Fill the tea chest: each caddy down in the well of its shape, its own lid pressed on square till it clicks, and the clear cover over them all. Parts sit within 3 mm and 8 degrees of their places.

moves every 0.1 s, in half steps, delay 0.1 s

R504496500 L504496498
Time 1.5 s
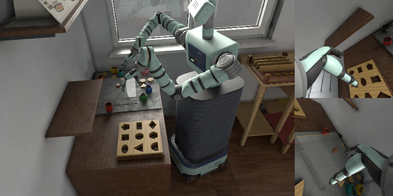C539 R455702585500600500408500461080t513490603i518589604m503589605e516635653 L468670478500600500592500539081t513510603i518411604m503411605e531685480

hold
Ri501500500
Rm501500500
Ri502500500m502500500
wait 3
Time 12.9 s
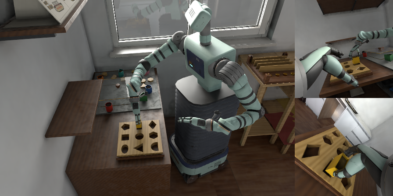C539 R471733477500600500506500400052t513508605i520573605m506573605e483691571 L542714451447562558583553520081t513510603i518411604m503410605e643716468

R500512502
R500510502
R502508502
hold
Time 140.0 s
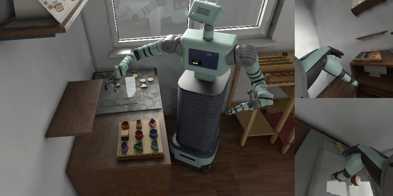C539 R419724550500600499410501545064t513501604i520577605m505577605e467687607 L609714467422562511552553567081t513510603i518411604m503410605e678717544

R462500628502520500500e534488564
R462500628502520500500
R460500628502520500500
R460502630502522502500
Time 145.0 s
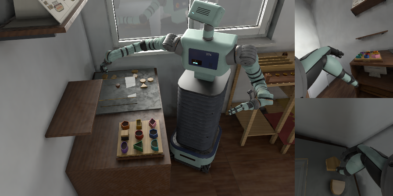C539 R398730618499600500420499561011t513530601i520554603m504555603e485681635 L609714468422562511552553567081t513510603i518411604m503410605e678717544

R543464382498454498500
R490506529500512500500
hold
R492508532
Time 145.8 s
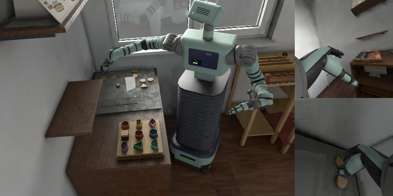C539 R401726609499600500414499551027t512519604i520560605m505559605e486680636 L609714468422562511552553567081t513510603i518411604m503410605e678717544

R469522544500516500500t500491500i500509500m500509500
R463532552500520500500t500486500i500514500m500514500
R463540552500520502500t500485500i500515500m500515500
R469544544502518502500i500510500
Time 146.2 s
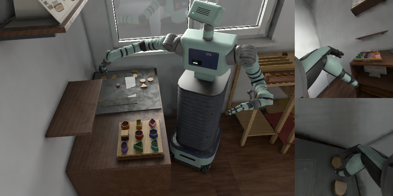C539 R394732618500600500420500560043t512512604i520568605m505567605e482682632 L609714468422562511552553567081t513510603i518411604m503410605e678717544

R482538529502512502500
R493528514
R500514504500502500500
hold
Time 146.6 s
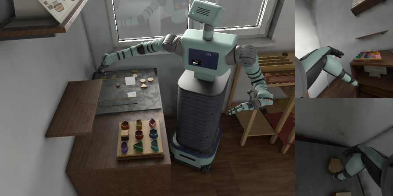C539 R389741624500600500426500567063t512502604i520577605m505578605e479685627 L609714468422562511552553567081t513510603i518411604m503410605e678717544

hold
hold
R502502502
R500510502500498502500
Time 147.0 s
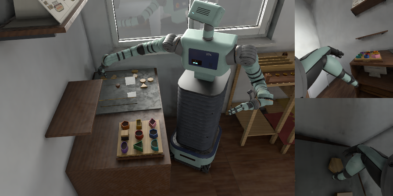C539 R389742624500600500426500568064t512501604i520577605m505578605e479686626 L609714468422562511552553567081t513510603i518411604m503410605e678717544

R500514502
R502516500
R502514500
R502512500t500505500i500497500m500497500
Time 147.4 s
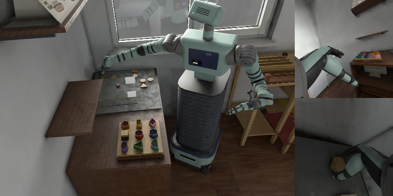C539 R389746625499600500426500567064t512501604i520577605m505578605e479687625 L609714468422562511552553567081t513510603i518411604m503410605e678717544

R502506500t500510500i500491500m500491500
R502502500t500514500i500488500m500488500
Rt500513500i500488500m500488500
Rt500503500i500496500m500495500
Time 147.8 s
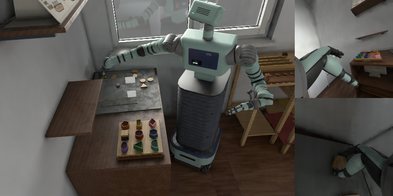C539 R389748625499600500426500567044t512511604i520568605m505568605e479688624 L609714468422562511552553567081t513510603i518411604m503410605e678717544

Rt501513498i499495499m500496499
Rt503528493i499488498m500489497
Rt504538487i498483497m500484495
Ri498482497
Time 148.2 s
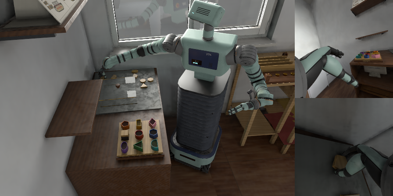C539 R389748625499600500426500567040t513514604i520567605m505567605e479689624 L609714468422562511552553567081t513510603i518411604m503410605e678717544

R502492498t504537486i498478495m499480493
R504474494500498500500
R509456487500494500500i497478495
R516440465500486500500
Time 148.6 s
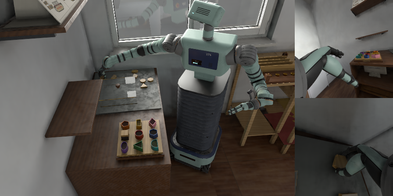C539 R389745624499600500425499566038t513515604i522566605m504566605e479688625 L609714468422562511552553567081t513510603i518411604m503410605e678717544

R524430443500478500500e514472531
R533424424500470500500t503536487i497479495m501482495e514464533
R538426408500464500500e511470525
R542446396500460498500t502534488
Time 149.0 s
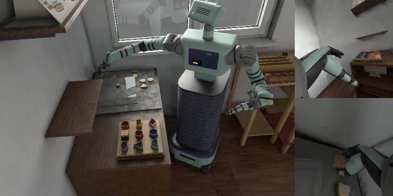C539 R395730610498600501414498551038t513515604i521566605m503566605e482682632 L609714468422562511552553567081t513510603i518411604m503410605e678717544

R547470385498454498500
R548484379498452498500i497480496m502483495
R550488379498452498500t503533489i497481496
R550490379498452498500
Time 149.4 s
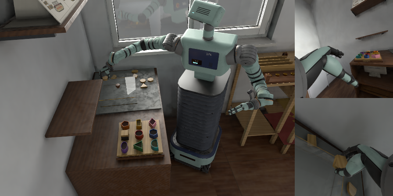C539 R405724585499600500402499519038t512515604i521566605m504566605e482680633 L609714468422562511552553567081t513510603i518411604m503410605e678716544

R550492379498452498500t503532489m501483495
R550492379498452498500
R550492379498454500500
R550494379498452500500
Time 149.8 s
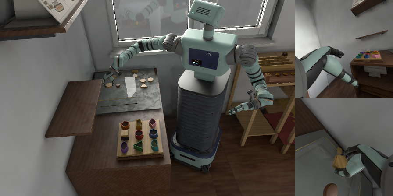C539 R416723558499600500401499483039t512515604i522566605m505566605e477679628 L609714468422562511552553567081t513510603i518411604m503410605e678716544

R550496379498452498500
R550496379498452498500t503531490m501484495
R548496379498452500500
R547498381498452500500
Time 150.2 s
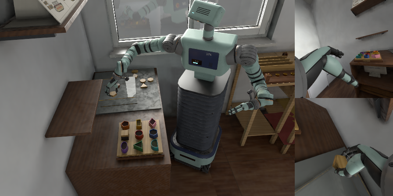C539 R427723532500600500414500449039t512515604i522566605m505566605e469680617 L609714467422562511552553567081t513510603i518411604m503410605e678716544

R550498379498452500500
R550498379498452498500
R550500379498452498500
R550502379496452500500e492540401
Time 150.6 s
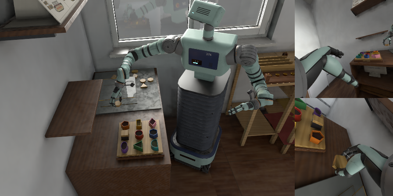C539 R438724505500600501437501422039t512515604i522566605m505566605e463684599 L609714467422562511552553567081t513510603i518411604m503410605e678716544

R547504383496454500500e500538400
R542508396498458500500e506528408
R535512416498466500500
R525520445498478500500t504531490i496482496m501485496
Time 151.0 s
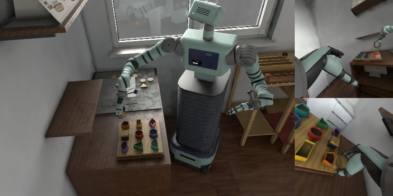C539 R447726481500600501466501406039t512515604i522566605m505566605e462691578 L609714467422562511552553567081t513510603i518411604m503410605e678716544

R514526473498490502500
R505516490
R502504500498498500500i496481496
hold
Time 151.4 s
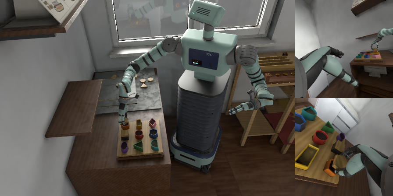C539 R450731476500600500473500404039t513515604i521566605m505566605e464694571 L609714467422562511552553567081t513510603i518411604m503410605e678716544

hold
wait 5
R500500502
R500504504
R500506504
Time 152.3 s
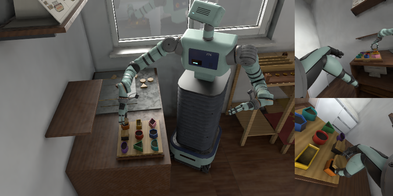C539 R450731476500600499473499404039t513515604i521566605m505566605e464694571 L609714467422562511552553567081t513510603i518411604m503410605e678716544

R500506502502500500500
R502506502
R502506502
R502508502
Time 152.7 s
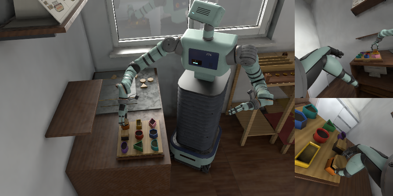C539 R450734476500600500473500404039t513515604i521566605m505566605e465695571 L609714467422562511552553567081t513510603i518411604m503410605e678716544

R502508500
R500506500
R500506502
R502508502
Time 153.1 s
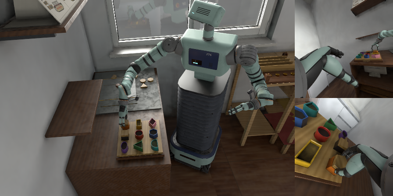C539 R450736476500600500473500404039t513514604i521566605m505566605e465696571 L609714467422562511552553567081t513510603i518411604m503410605e678716544

R502510502
R500514502
R500516502t502532489m501484495
R500516502t502533489i496480495
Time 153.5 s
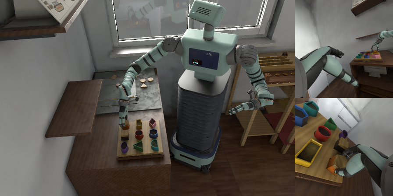C539 R450737476500600500473500404039t513514604i521566605m505566605e466697571 L609714468422562511552553567081t513510603i518411604m503410605e678716544

R500516502
Rt503536487i497481496m500483495
hold
Rt504537487m500482495
R500512502t502520496i498490499m500491498
R500504502t500499500i499500500m501500500
R500498502i500501500m501501500
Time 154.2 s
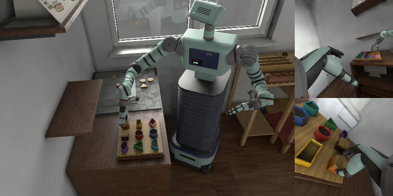C539 R450737476500600500473499404039t512514604i521566605m504566605e466697571 L609714468422561511552553567081t513510603i518411604m503410605e678717544

R500498502t500498500i500501500m501502500
R500496504t500499500i500502500m500502500
R502492504t500498500i500502500m500503500
R502482502t500491500i499508500m500508501
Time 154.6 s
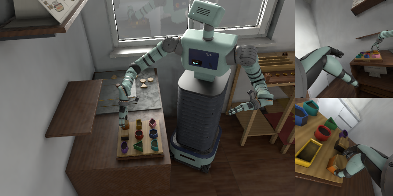C539 R450737476500600500473500404045t513511604i521568605m505568605e466696571 L609714467422562511552553567081t513510603i518411604m503410605e678716544

R500466502500502500500t500490500i499512500m501510501
R489458517500504500500t500493500i499508500m501507500
R469456542498508500500i499501500m500502500
R450462567500516500500t500496500i500502500m500503500
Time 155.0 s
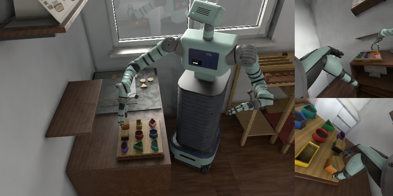C539 R449731478500600500472500404063t512502604i520579605m505577605e464694573 L609714467422562511552553567081t513510603i518411604m503410605e678716544

R437474584500520500500t500495500i500503500m500504500
R430482594500522500500e495474574
R426488598500522500500
R426490598500522500500m500501500
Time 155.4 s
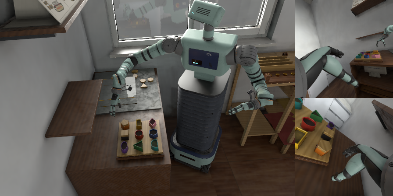C539 R435725495500600499459499409071t512497604i520581605m505581605e461687588 L609714468422562511552553567081t513510603i518411604m503410605e678716544

R426492598502522500500
R426494598502522500500
R428496598500524500500e511482549
R428498598500524502500e513488543
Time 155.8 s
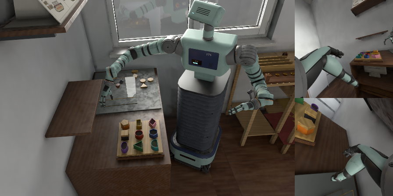C539 R418724516500600499444500417072t512497604i520582605m505582605e462680602 L609714467422562511552553567081t513510603i518411604m503410605e678717544

R426500596502522502500e512490533
R426502598502522500500
R428506598502522500500
R428512596502524502500
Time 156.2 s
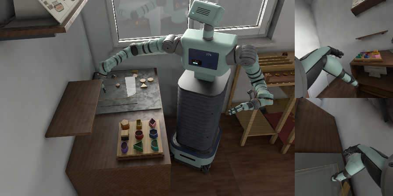C539 R401725538501600499430500428072t512497604i520582605m505582605e464677610 L609714467422562511552553567081t513510603i518411604m503410605e678717544

R430520594502522502500
R445534573500518502500
R471558540
R491564513502504500500
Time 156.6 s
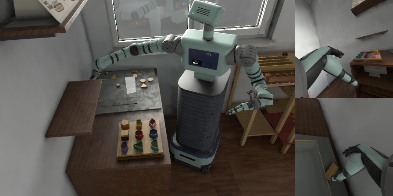C539 R385730557500600499420499440072t512497604i520582605m505582605e465679610 L609714468422562511552553567081t513510603i518411604m503410605e678717544

R500550502
R502528500502500502500
R504510500
hold
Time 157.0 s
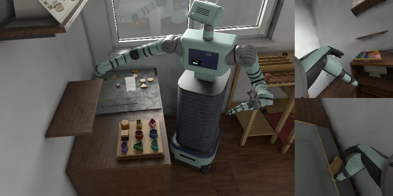C539 R384741559500600500419500441072t512497604i520582605m505582605e466685607 L609714467422562511552553567081t513510603i518411604m503410605e678717544

hold
R502496498
R502498498
R502504500
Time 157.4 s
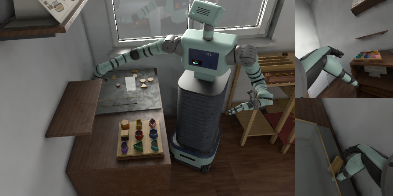C539 R384742559500600500419500441072t512497604i520582605m505582605e466686606 L609714468422562511552553567081t513510603i518411604m503410605e678717544

R502510500500502500500
R502514500
R502516500
R502514500
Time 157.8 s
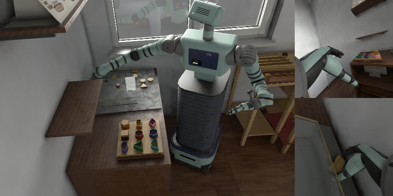C539 R384745559500600500418500442072t512497604i520582605m505582605e466687605 L609714467422562511552553567081t513510603i518411604m503410605e678717544

R502508500t500506500i500495500m500495500
R502502500t500512500i500489500m500489500
R502500500t500512500i500489500m500488500
Rt500511500i500489500m500489500
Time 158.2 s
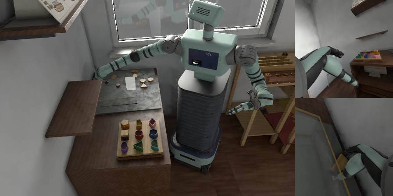C539 R384748559500600500418500442062t512502605i520576606m505577605e466689604 L609714467422562511552553567081t513510603i518411604m503410605e678717544

Rt501510500i500497500m500497499
Rt502525497i499490500m500490498
Rt503539491i498483498m500484496
R502486500t503539490i498482498m499482496
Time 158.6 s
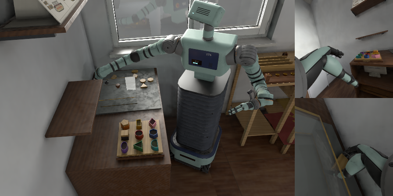C539 R384748559500600500418500442053t513507605i520572606m505572605e466689604 L609714467422562511552553567081t513510603i518411604m503410605e678717544

R502466500t503540489i498479497m499479495
R504442500
R506418498498498500500i499478497
R523414481500492500500i499479497m500480495
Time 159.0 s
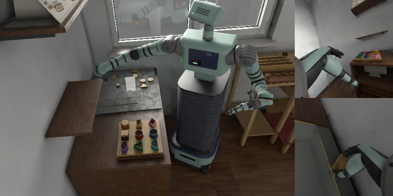C539 R384739558500600500419500442051t513508605i519572606m505572605e466685607 L609714467422562511552553567081t513510603i518411604m503410605e678717544

R551426453500482500500t503538489i499480497m500481495
R574446430500476500500t502535491i499481498m500482496
R587468419500472498500t502533492i499482498m500483496
R591480413498470498500t502532493i499483498
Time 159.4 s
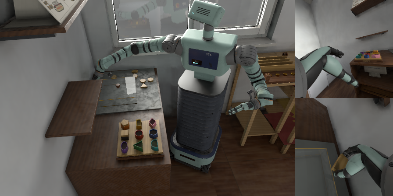C539 R396725547499600500427499431052t512508605i520572606m505572605e466677613 L609714468422562511552553567081t513510603i518411604m503410605e678717544

R593486414498470498500t502531493i498484498m499484497
R593488414498468498500m499485497
R593490414500468498500t502530494i499485498e491512475
R594490412500468500500
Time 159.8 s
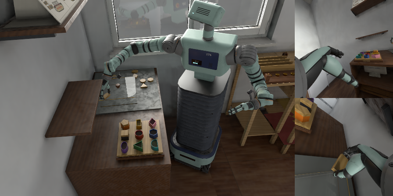C539 R416723528500600500445500416052t512507605i520572605m505572605e465676612 L609714467422562511552553567081t513510603i518411604m503410605e678717544

R594492412498468500500
R594496412498470498500
R594498412498470498500t502531494i499484499m500484497
R593498414498468498500e492536435
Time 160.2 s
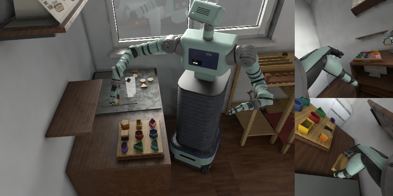C539 R436723509499600500466500406052t512507605i520572605m505572605e462679603 L609714467422562511552553567081t513510603i518411604m503410605e678717544

R596500412498468498500t502532493
R594502412498470500500
R591504413498470500500t503534492i498483498m499483496
R585508421498472498500t503535491i498482498m499482496
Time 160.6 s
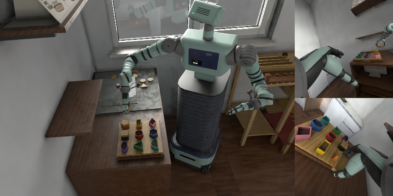C539 R457724490500600500488500401052t512507605i521572606m506572605e461687588 L609714467422562511552553567081t513510603i518411604m503410605e678717544

R572514432500476500500
R553520451498482500500
R530524474498490500500e518530473
R515520491
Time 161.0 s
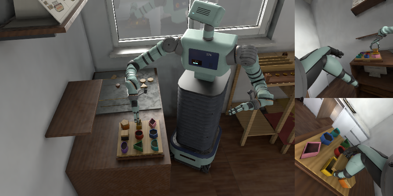C539 R471729477500600500504500400052t512508605i520572605m505572605e463693573 L609714467422562511552553567081t513510603i518411604m503410605e678716544

hold
R502500502t503533492i499483498m500483496
hold
Rt503532493m500484497
R500500502t503531493i498484498
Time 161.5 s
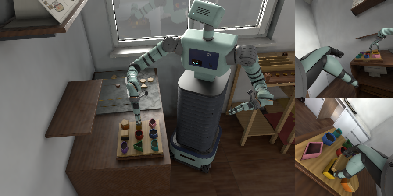C539 R472731476500600500505500400052t512508605i520572605m506572605e465696572 L609714467422562511552553567081t513510603i518411604m503410605e678716544

R500504504500500498500
R500506504
R500506504500502498500
R502508504
